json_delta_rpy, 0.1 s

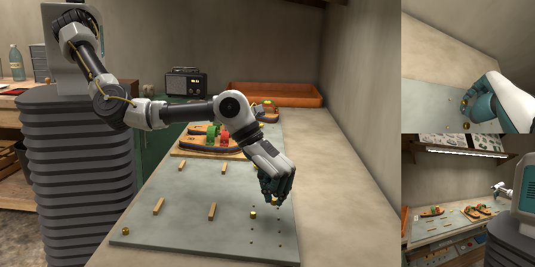R 488 -673 52, 0 0 -100, 72 -69 0, 1, tips 16 34 124, 17 57 126, 7 45 63, -10 43 56, -22 42 51. Base. Camera 227 -1283 429, 15 93 -33, 99 -16 -1

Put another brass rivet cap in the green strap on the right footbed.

{"arm": {"position": {"x": -3.0, "y": 22.8, "z": 4.8}, "rotation": {"roll": 0.2, "pitch": 0.0, "yaw": 1.4}, "grip": 0.00}}
